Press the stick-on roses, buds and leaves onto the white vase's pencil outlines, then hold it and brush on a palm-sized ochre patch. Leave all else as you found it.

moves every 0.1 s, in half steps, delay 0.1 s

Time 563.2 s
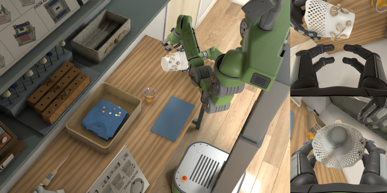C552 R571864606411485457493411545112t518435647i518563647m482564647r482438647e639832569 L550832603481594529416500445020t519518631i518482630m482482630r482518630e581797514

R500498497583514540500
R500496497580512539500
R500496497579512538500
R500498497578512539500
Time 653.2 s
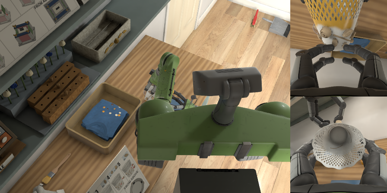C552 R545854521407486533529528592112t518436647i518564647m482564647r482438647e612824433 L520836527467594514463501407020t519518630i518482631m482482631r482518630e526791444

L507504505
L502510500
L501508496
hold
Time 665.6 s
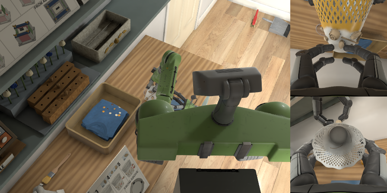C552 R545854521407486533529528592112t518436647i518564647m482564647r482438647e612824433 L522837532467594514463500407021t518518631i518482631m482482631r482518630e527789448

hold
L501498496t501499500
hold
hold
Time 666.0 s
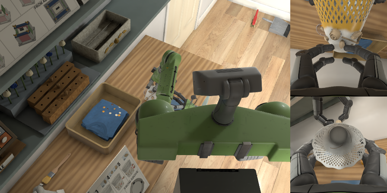C552 R545854521407486534529528592112t518436647i518564647m482564647r482438647e612824433 L522837532467594514463500407021t519519631i518482631m482482631r482518630e527789448

hold
L499500494
L497498492
L497492492t500499500
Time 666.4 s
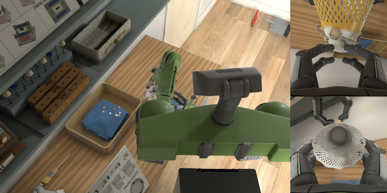C552 R545854521407486534529528592112t518436647i518564647m482564647r482438647e612824433 L522837531467594514463500407021t519518631i518482631m482482631r482518630e527789447

L499480494t499500500
L497472494
L489470489500502500500e496496498
L466476469e485508478
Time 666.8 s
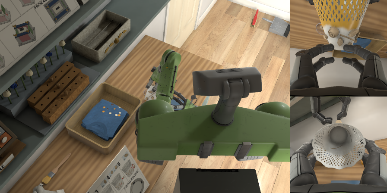C552 R545854521407486533529528592112t518436647i518564647m482564647r482438647e612824433 L522834530467594514463501407020t518518631i518482631m482482631r482518630e527788447

L440486448e473518458
L416504431498500498500e463526441
R499496496502500500500 L401520421e460532432
R497496494504498501500e499494506 L398532418497500496500e462536431
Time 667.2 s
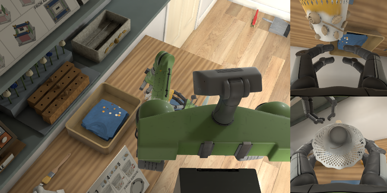C552 R545854521407486533528528592112t518436647i518564647m482564647r482438647e612824433 L508832520469594514461501408020t518518631i518482631m482482631r482518630e520793434

R493494489506496499500e497492508 L398534418497500496500
R488490482512492498500 L401536419496498498500
R483488476516490498500 L404538415496498499500
R476482469525486497500 L408536412496498499500
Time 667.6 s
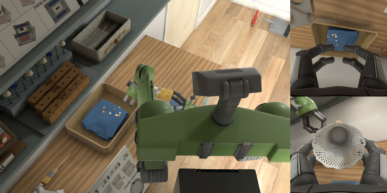C552 R543853518405486529525522594112t518436647i518564647m482564647r482438647e612824434 L488839504471595512462500408020t518518631i518482631m482482631r482518630e515800420

R471480462529482496500 L411536408
R469478458533478496500 L413536404
R469480456533478496500e494492513 L418538401500498502500e510536439
R469482458535480496500e491492511 L422538397501498504500e517554444
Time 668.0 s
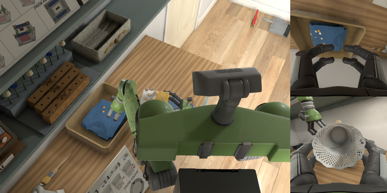C552 R537850510402484513513501599112t518436647i518564647m482564647r482438647e610823435 L469847485472595511462500407020t518518631i518482631m482482631r482518630e515805406

R469484458535480496500e489496511 L426540398503500506500
R502498498500500500500e500500502 L502498498500500500500e500500502
hold
L528480536
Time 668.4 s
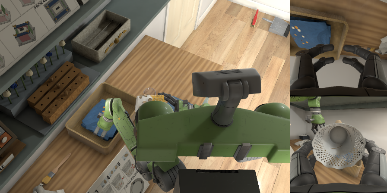C552 R533848505401486503505487599112t518436647i518564647m482564647r482438647e609823436 L460852472472595512463501407020t518518631i518482631m482482631r482518630e517810401

hold
hold
R499496494502500502500 L499498496
R499496492504498502500 L492500497
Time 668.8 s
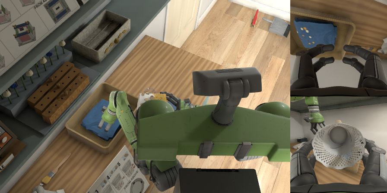C552 R534849507401485507508492599112t518436647i518564647m482564647r482438647e610823435 L463850477472595511463500407020t518518631i518482631m482482631r482518630e516808403

R497496492506496501500 L482504498
R495494489510494499500 L464512499
R492492483516492500500 L445518501
R489490476522488499500 L434520500
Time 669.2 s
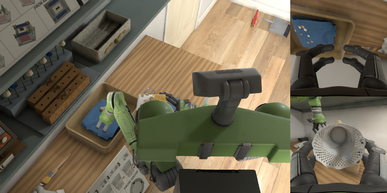C552 R533848505401485503505487599112t518436647i518564647m482564647r482438647e609822436 L458852477472595511463500407020t518518631i518482631m482482631r482518630e514809406

R485488472526486499500 L430520497
R482488469530484500500 L431520485
R482488467532484500500 L435520476
R484488470532484500500 L438520468
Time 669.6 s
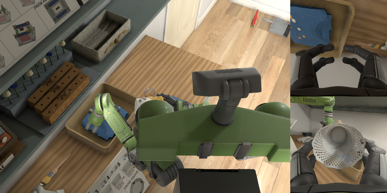C552 R530847500401487490495468595112t518436647i518563647m482564647r482438647e608821438 L443857476472595511463500407020t518518631i518482631m482482631r482518630e509811410

R488490470532486500500 L438518468
R487490472532486500500 L440518468
R485492474532486500500 L443516471
R485492476532484500500 L459514477
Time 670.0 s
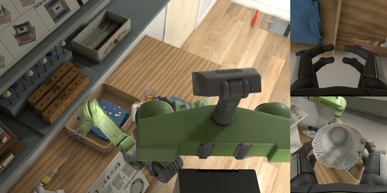C552 R527845494403491478485448584112t518436647i518563647m482564647r482438647e606820439 L430861470472595512463500407020t518518631i518482631m482482631r482518630e504812412

R485492476532484500500 L474506485
R487492476532486502500 L489502491
R489494476530486502500
R489496478530486502500
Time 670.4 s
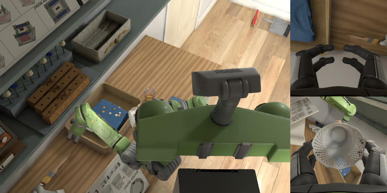C552 R523844490405497468478432570112t518436647i518563647m482564647r482438647e604819440 L425863468472595512463500407020t518518631i518482631m482482631r482518630e503812412

R488494480532486502500
R488498480532488502500
R488498482532488502500
R488500480532486502500
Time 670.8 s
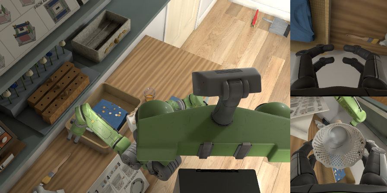C552 R521844485409506458472417548112t518436647i518563647m482564647r482438647e602818441 L425863468472595512463500407020t518518631i518482631m482482631r482518630e503812412

R488498482532486502500
R490500483532486502500
R492500485532486502500
R492502485530486502500
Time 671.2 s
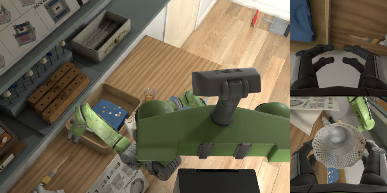C552 R518845482413514453470409528112t518435647i518563647m482564647r482438647e600818442 L425863468472595512463500407020t518518631i518482631m482482631r482518630e503812412

R490502487530486502500
R492504487530484502500
R492504487532484502500
R492506487532484502500
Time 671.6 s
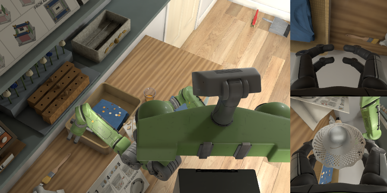C552 R516847479419526447469405501112t518435647i518563647m482564647r482438647e597816443 L425863468472595512463500407020t518518631i518482631m482482631r482518630e503812412

R492506487530484502500
R494508487528482500500
R494508487530482500500
R493506489530482502500
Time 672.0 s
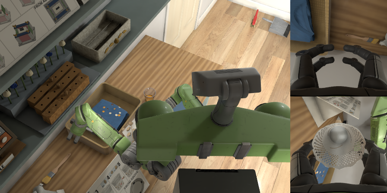C552 R514849477426538445470407477112t518435647i518563647m482564647r482438647e595815443 L425863468472595512463500407020t518518631i518482631m482482631r482518630e503812412

R493502489528482502500
R493500489528480500500
R495498489528480500500
R495496491528480500500
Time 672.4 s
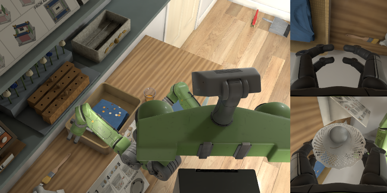C552 R513850475432548444474414457112t518435647i518563647m482564647r482438647e593815443 L425863468472595512463500407020t518518631i518482631m482482631r482518630e503812412

R495498491526480499500
R495498489527478497500
R497500490527478497500
R495498491527478497500
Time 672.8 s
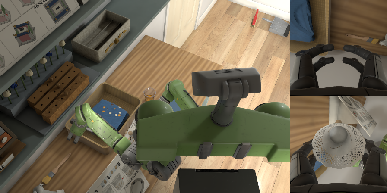C552 R511851474441560446481424437112t518435647i518563647m482564647r482438647e590813442 L425863468472595512463500407020t518518631i518482631m482482631r482518630e503812412

R495500491526476499500
R495500491527476497500
R497500492525476497500
R497500492525476497500
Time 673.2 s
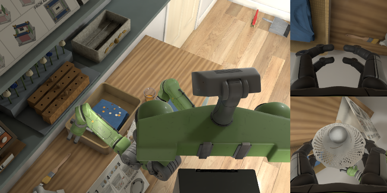C552 R510852473451571449491438422112t518436647i518564647m482564647r482438647e586812442 L425863468472595512463500407020t518518631i518482631m482482631r482518630e503812412

R497502492525476497500
R497502490525476497500
R497502492523476497500
R497504492523474497500
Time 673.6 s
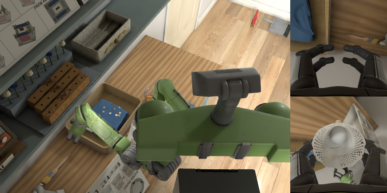C552 R509853471462582456506455411112t518436647i518564647m482564647r482438647e582811440 L425863468472595512463500407020t518518631i518482631m482482631r482518630e503812412

R497504492523474497500
R495504491523474497500
R495506491523474497500
R495506491523472497500
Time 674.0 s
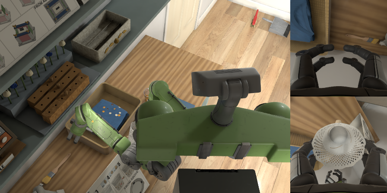C552 R508854470472589464522469407112t518436647i518564647m482564647r482438647e579811438 L425863468472595512463500407020t518518631i518482631m482482631r482518630e503812412

R495506489523472497500
R495504491521474495500
R495506489521474495500
R495506491521472495500
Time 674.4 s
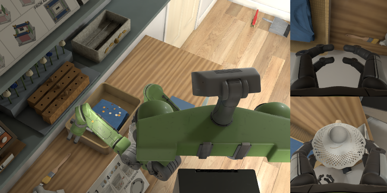C552 R507856469481595473539482410112t518436647i518564647m482564647r482438647e576811435 L425863468472595512463500407020t518518631i518482631m482482631r482518630e503812412

R495508489521472495500
R493508489519472494500
R493508489519472492500
R493508489521474491500
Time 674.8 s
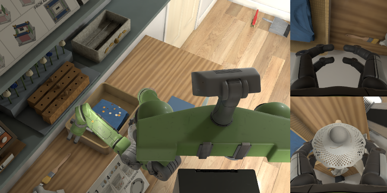C552 R506859468490598484556493418112t518436647i518564647m482564647r482438647e573811432 L425863468472595512463500407020t518518631i518482631m482482631r482518630e503812412

R492512487521476491500
R493528489519486492500
R495542491515498494500
R499544494
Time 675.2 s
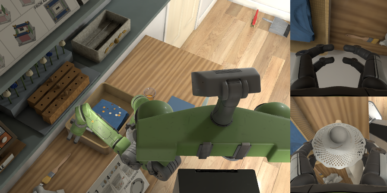C552 R504863466497600497567500426112t518436647i518564647m482564647r482438647e571813428 L425863468472595512463500407020t518518631i518482631m482482631r482518630e503812412

R501536496502504498500
R502526498
R504520499
R502514498
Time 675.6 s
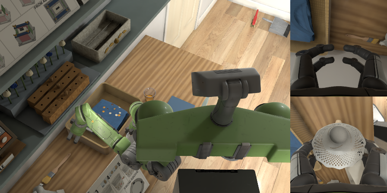C552 R504871466499600499565500424112t518436647i518564647m482564647r482438647e571813427 L425863468472595512463500407020t518518631i518482631m482482631r482518630e503812412

R502508498
hold
hold
hold
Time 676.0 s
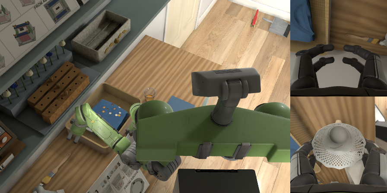C552 R504873466499600499565500424112t518436647i518564647m482564647r482438647e571813427 L425863468472595512463500407020t518518631i518482631m482482631r482518630e503812412

hold
hold
L504496499
R504498497
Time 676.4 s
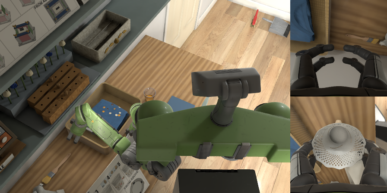C552 R504873466499600499565500424112t518436647i518564647m482564647r482438647e571813427 L425863468472595512463500407020t518518631i518482631m482482631r482518630e503812412

hold
hold
hold
R500498498
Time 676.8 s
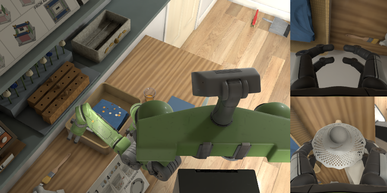C552 R504873466499600499565500424112t518436647i518564647m482564647r482438647e572814427 L425863468472595512463500407020t518518631i518482631m482482631r482518630e503812412

R500500498
R502500498
hold
hold
